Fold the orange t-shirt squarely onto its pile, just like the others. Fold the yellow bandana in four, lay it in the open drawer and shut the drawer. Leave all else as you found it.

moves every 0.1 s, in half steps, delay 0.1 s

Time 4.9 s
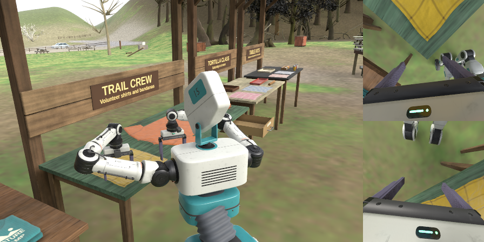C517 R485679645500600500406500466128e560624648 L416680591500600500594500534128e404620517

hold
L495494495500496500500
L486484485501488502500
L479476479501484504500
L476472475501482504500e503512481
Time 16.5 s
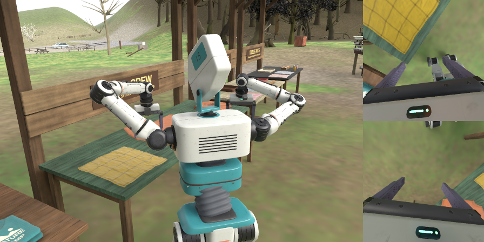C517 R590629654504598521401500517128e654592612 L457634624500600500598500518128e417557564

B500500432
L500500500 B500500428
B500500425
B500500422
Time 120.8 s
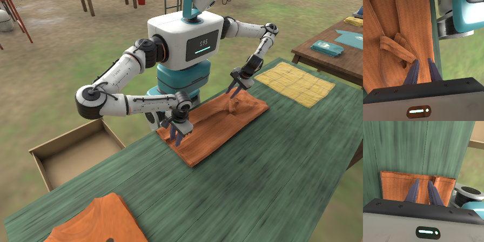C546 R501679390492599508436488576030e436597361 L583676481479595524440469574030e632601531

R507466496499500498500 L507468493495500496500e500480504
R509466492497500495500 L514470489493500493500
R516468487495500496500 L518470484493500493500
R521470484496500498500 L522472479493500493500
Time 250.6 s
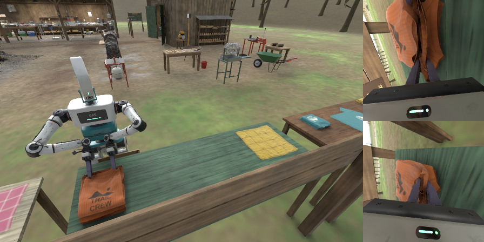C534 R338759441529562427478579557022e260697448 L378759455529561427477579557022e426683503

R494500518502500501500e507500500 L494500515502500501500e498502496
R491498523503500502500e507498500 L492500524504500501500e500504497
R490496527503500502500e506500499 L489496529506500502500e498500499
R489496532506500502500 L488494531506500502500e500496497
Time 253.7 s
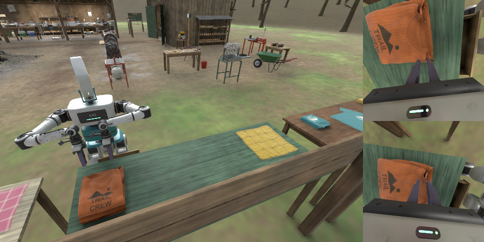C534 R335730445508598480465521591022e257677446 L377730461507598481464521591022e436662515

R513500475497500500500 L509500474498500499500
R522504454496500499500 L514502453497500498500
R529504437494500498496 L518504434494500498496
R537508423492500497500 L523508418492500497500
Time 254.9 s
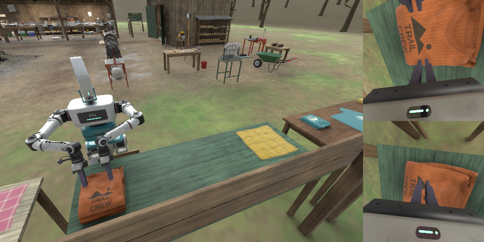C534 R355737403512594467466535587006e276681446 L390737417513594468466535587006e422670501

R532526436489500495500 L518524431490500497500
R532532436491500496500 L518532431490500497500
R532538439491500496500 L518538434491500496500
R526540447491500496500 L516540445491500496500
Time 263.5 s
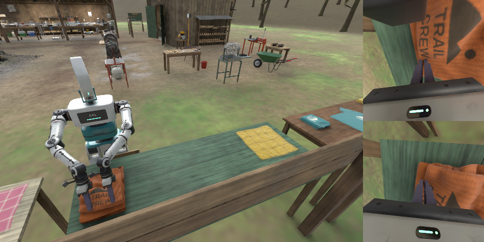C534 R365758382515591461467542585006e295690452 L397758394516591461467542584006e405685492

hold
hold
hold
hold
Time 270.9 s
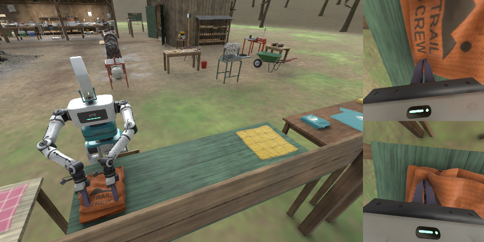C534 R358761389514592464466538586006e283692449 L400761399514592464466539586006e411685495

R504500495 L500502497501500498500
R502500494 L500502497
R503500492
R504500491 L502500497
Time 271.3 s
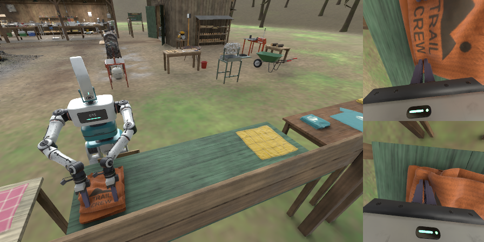C534 R358761388514592464466538586006e284692449 L400761399515592464467539586006e409685494

R504500491 L501500496
R504502491498500499500 L501500496
R503502490 L502500494498500499500
R503500490
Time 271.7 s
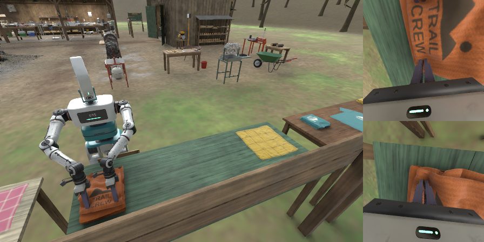C534 R359761386514592464466539586006e286692450 L400761398515592464467539586006e408685494

R505500489 L502502497
R505500489497500500500 L504500495
R504502488 L502500494499500502500
R503502485498500499500 L502500494
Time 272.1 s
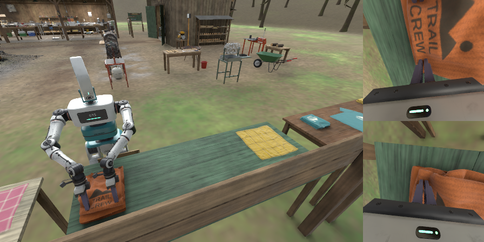C534 R360761384514592463466540585006e289692450 L401761397515592464467540586006e408686493

R505500486 L503502492
R507500488498500499500 L502500494498500499500
R506500485 L504500495
R506500485 L505500494
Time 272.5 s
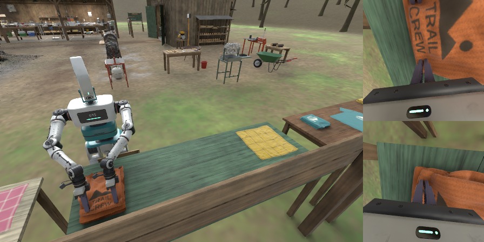C534 R361761381515591462466540585006e292691452 L401761396515592463467540585006e407686493

R505500489 L502502494
R503502492 L501500496
R501500496498500499500
R501500498
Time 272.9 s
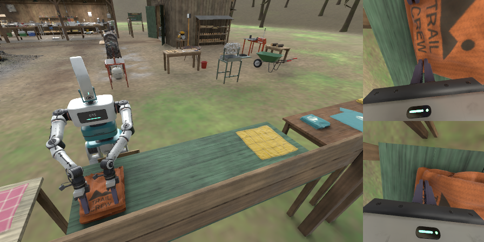C534 R362761379515591462467541585006e295691453 L402761395515592463467540585006e405686493

hold
hold
R500498500 L500498500
R500492500 L500492500
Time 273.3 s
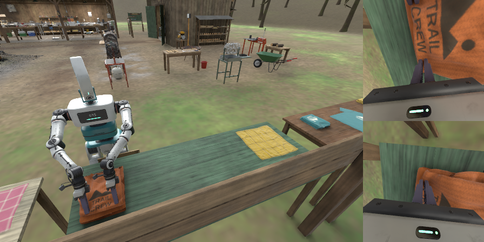C534 R362761378515591462467541585006e295691453 L401761395515591463467540585006e405686493

R500482500 L500482500
R499474502 L500474500
R498466503 L500468503497500500500
R499462504 L499464504
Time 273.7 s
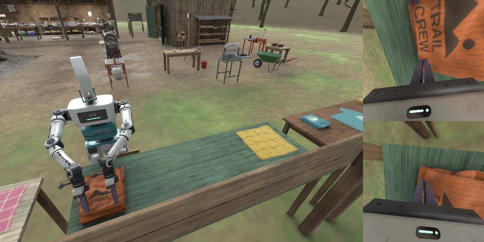C534 R362755379515591462467541585006e293689451 L401756395515591462467541585006e408684493

R499462504 L499462504
R497464508503500502500 L495462506502500501500
R493462512 L495462514503500502500
R492462521505500504500 L495462521506500502500
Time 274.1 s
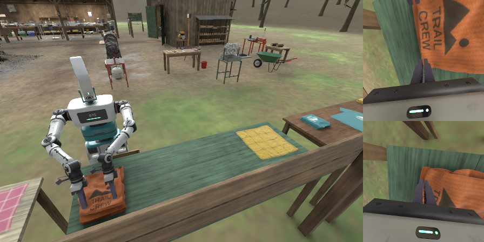C534 R361747381514592463466540585006e291685450 L401747397515591462466541585006e411679494

R484464528508500503500e477476491 L492464531508500503500e518470509
R483464537508500503500e468472489 L489464539508500503500
R477464545508500503500e461480489 L486464547508500503500
R475464551509500504500 L484464553509500504500
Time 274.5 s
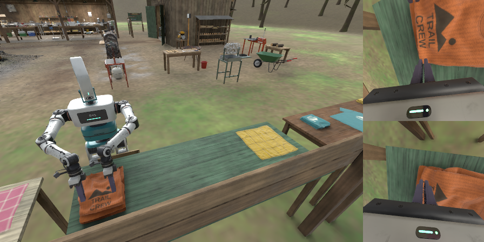C534 R357739389512594467466535587006e284680448 L398739405513594467466535587006e417673497

R471464556510500503500 L482464561512500504500
R468464564510500503500 L480464567512500504500
R464464570511500505500 L478462573510500503500
R464464573511500505500 L478464578509500504500
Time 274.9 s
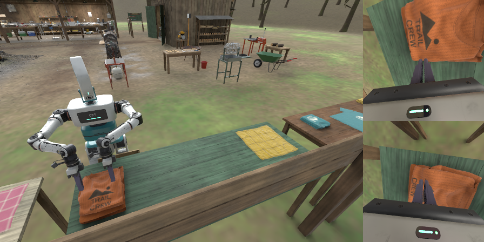C534 R350731403510596474465528589006e274677446 L394730420510596474465528589006e424667503

R465466568510500503500e462484497 L480468575509500504500
R468472561509500504500e468484499 L482472566509500504500e521478523
R477482545508502503500e480488500 L485482548508500503500
R487488528e487492501 L490488530
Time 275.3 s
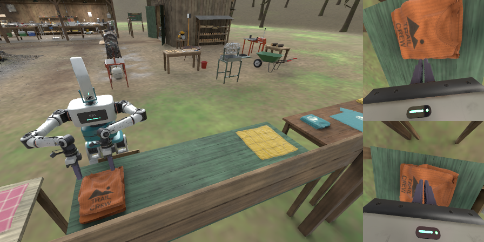C534 R344724416508597479465522591006e267674446 L390724434508597479464522591006e430663508

R493496512e496500499
L500498503
hold
hold
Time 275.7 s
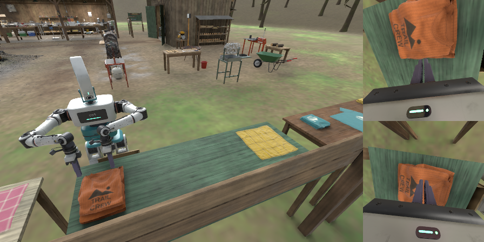C534 R343724417507598480465521591006e266674446 L390724436508598480464522591006e430662509

B499500500
B495500500
B487500500
R500498503 B478500500
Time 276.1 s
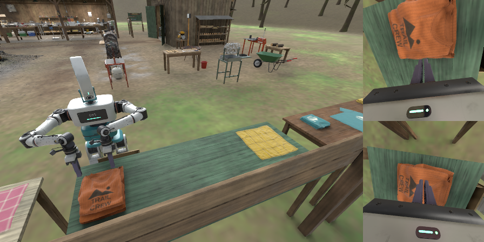C534 R342724419507598480465521591006e265674448 L389724438507598480464521591006e429662511

B469500500
B460500501
B453500501
B447500500
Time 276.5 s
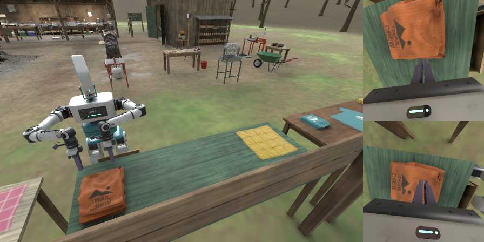C534 R336724435507598480465521591006e260674464 L383724454508598480464521591006e424662527

B442500500
B438500501
B435500501
B433500500
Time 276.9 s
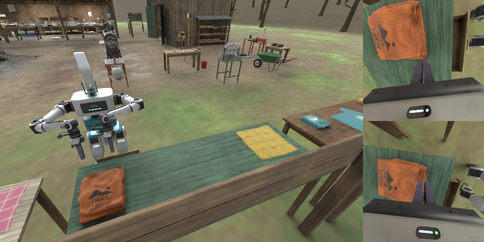C534 R327724461507598480465521591006e250674489 L374724480508598480464521591006e414662553

B433500500
B433500501
B435500501
L500500500 B439500500
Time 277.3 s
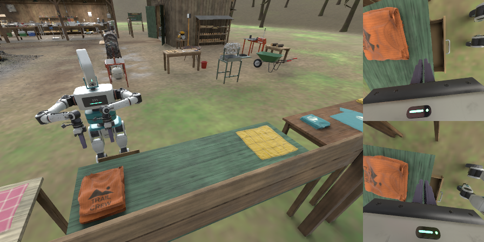C534 R317724489507598480464521591006e240674517 L364724508508598480464522591006e404662581

B444500500
B449500501
B455500501
B462500500
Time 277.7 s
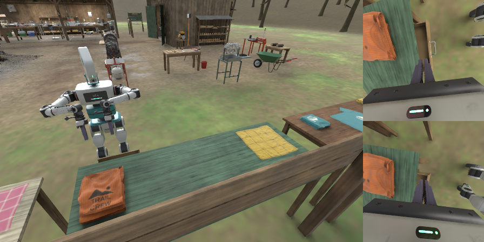C534 R309723511507598480464521591006e232674539 L356723530508598480464522591006e396662603

B471500500
B480500500
B489500500
hold
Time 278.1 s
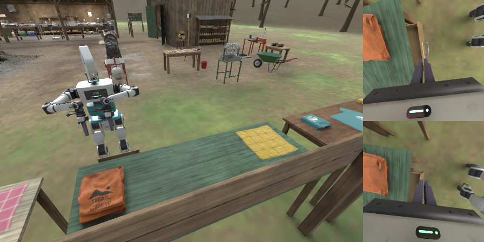C534 R305723520507598480464521591006e228674548 L352723539508598480464522591006e392662612

hold
L502514501500500500500 B500500500
L500528507498500499504
L499552512494500498500
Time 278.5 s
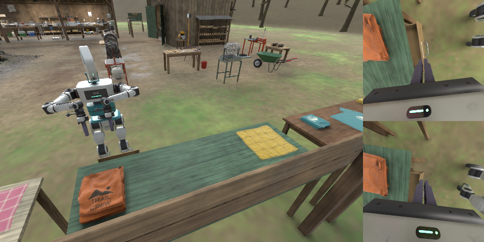C534 R305724520507598480464521591006e228674548 L352727539508597479464522591006e393664612

L499574514492500497508
L501590516491500496500
L501596513486500495512e516538512
L500596510486500495500
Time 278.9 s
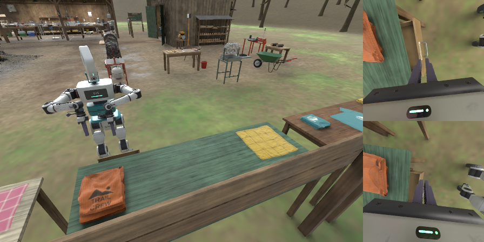C534 R305724520507598480464521591006e228674548 L352746543511595472465531588018e397672615

L500592507488500496504
L502588504490500497500
L502584501491502496504
L500578500491502496500
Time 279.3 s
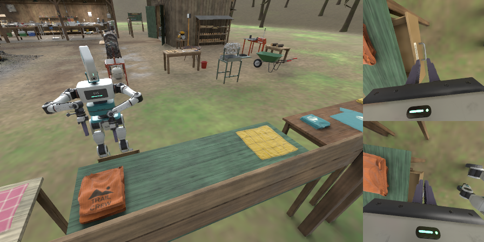C534 R305724520507598480464521591006e228674548 L352765544514592464466539586026e397683616

L501572498492500497500e491536496
L504568495
L504566491497500500500
L507562483
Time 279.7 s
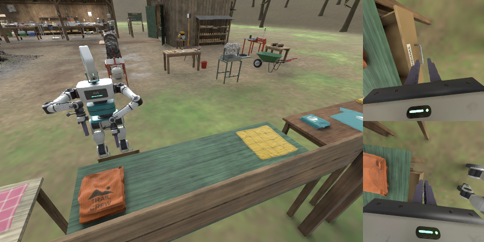C534 R305724520507598480464521591006e228674548 L353781542515591460467543584026e395691615

L511556475500500500500
L509546474
L508536476
L507524480
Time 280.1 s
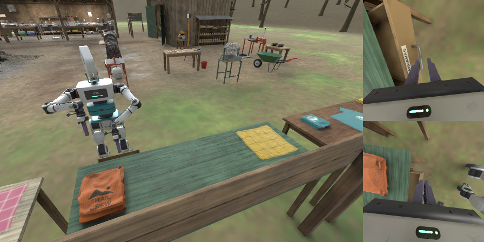C534 R305724520507598480464521591006e228674548 L355792537516591461467542584026e391697613

L507514488
hold
hold
L500500500
hold
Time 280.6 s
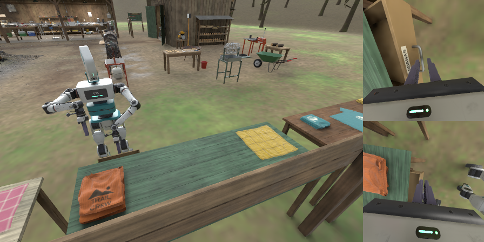C534 R305724520507598480464521591006e228674548 L356794535515591460467543584026e390698612

hold
L501502496
L503506490
L504508488
L505508489
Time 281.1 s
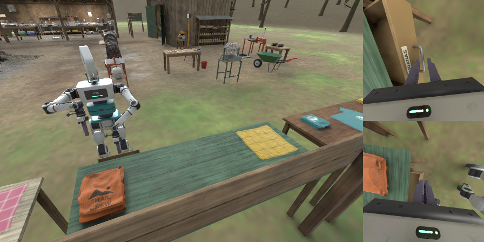C534 R305724520507598480464521591006e228674548 L356795534516591461467542584026e389699611

L505512489
L504518491
L503522490
L503520490e488508493
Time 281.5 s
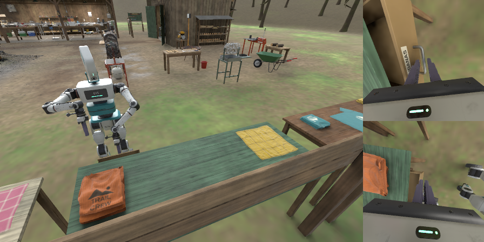C534 R305724520507598480464521591006e228674548 L357799531515591461467542584026e387701611

L504512495e490500490
Le496498495
L500500500
L499500502500500500495
hold
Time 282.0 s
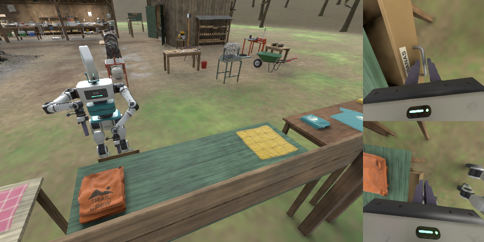C534 R305724520507598480464521591006e228674548 L357800531515591460467543584026e385701610

hold
hold
hold
L500500500500500500495
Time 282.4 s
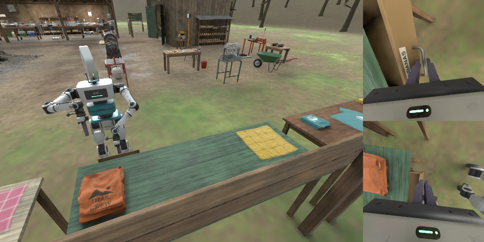C534 R305724520507598480464521591006e228674548 L357800531516591460467542584021e385701610

hold
L500500500500500500495
hold
L501500498500500500497
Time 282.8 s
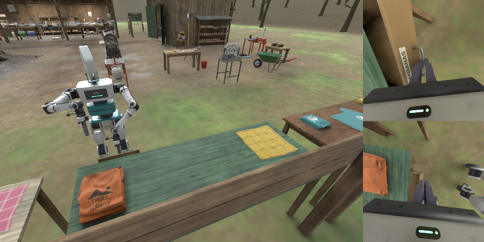C534 R305724520507598480464521591006e228674548 L357800531516591461467542584011e386701610

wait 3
L501500498500500500497
hold
hold
L498500506
L494500515
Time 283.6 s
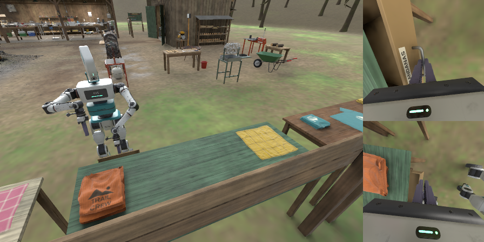C534 R305724520507598480464521591006e228674548 L357800531515591461467542584010e386701610

L490500527
L484500538
L482500544
L481500546
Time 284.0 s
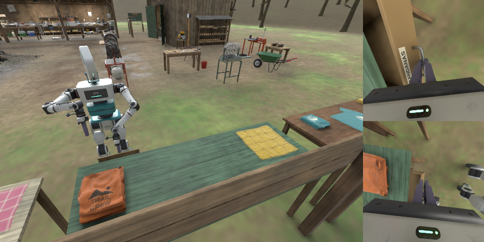C534 R305724520507598480464521591006e228674548 L356800535516590460467543584010e388702612

L480500547
L481500550
L478500553
L477500555
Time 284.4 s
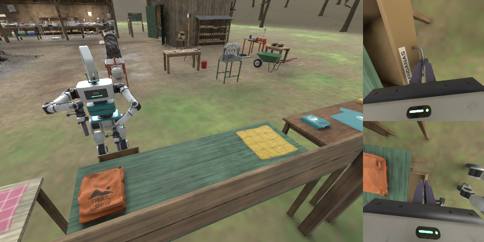C534 R305724520507598480464521591006e228674548 L353800542516590459467544583010e391702615

L477500555
L477500555e508496506
L476500557e508496506
L475500558e507504510
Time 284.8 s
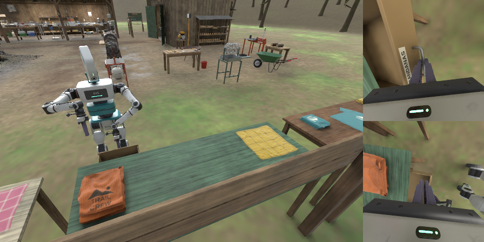C534 R305724520507598480464521591006e228674548 L349800552516590459467544583010e393702617

L475500558
L475500558
L476500557
L476500557
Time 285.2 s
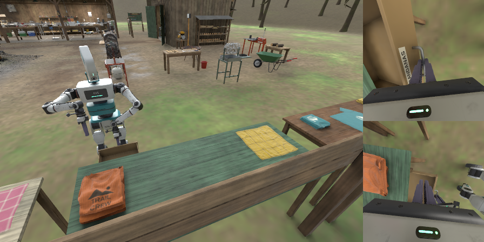C534 R305724520507598480464521591006e228674548 L346800561516590459467544583010e394704619

L475500554
L477500552
L478500551
L476500549
